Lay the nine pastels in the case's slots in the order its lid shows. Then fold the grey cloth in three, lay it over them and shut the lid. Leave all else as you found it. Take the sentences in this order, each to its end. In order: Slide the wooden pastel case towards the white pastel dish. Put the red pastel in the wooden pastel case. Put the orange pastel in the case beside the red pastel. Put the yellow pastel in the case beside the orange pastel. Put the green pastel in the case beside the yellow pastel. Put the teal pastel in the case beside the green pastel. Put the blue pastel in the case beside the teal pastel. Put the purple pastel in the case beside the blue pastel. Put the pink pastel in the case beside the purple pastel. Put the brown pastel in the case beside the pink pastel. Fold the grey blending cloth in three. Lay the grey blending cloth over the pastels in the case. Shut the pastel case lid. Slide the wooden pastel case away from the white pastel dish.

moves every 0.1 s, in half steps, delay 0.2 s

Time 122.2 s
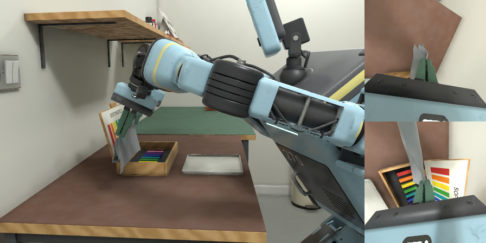C509 R459541527458591501409458503003e520499594 L458542474458591502409458504003e525507412

B498494499
B498488498
B497482497
B496477496
B495473495
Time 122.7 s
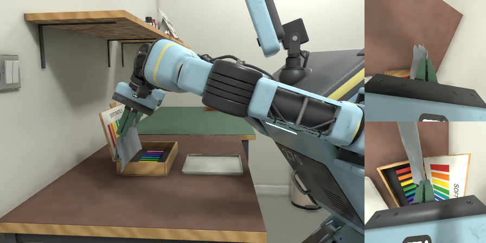C509 R460541533458591502409458504003e521499599 L457542479458591502409458504003e525507417

B494470495
B493467495
R500500502 B493465495
B494465494
B494466494
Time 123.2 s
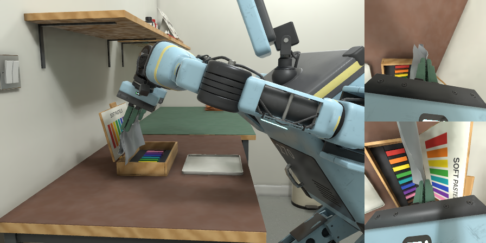C509 R460541553458591502410458506003e523499618 L457542500458591503409458506003e523507436

B494467494
B494469495
B494472495
B495476496
B496481497
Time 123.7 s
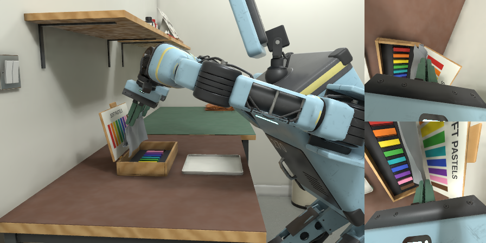C509 R461541575458591503410458508003e525500638 L457542522458591503410458508003e522507456

B498486498
B499492498
R500500498
hold
hold
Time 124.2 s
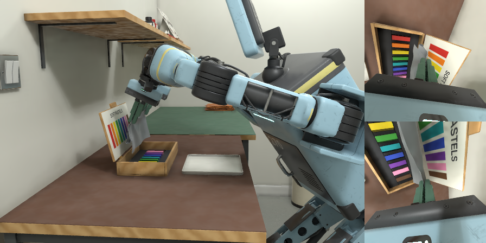C509 R462541583458591503410458508003e527500646 L457542530458591504410458509003e521507464

hold
hold
hold
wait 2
R482516501502500508500 L482516501502500508500
R464534502501500516500 L464534502501500516500
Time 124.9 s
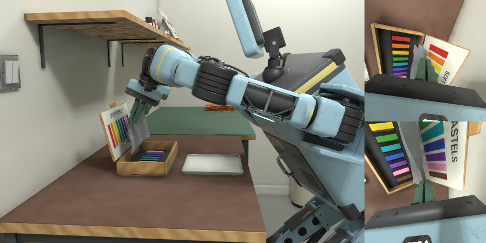C509 R462541583458591504410458508003e526499646 L457542529458591504410458508003e521507464

R462548504501498516500 L462546502501498516500
R472552505501498512500 L472550503501498512500
R492552502500500504500 L490552502502500504500
R510550498500500496500 L508552498500500496500
R526548497499500488500 L528548497499500488500
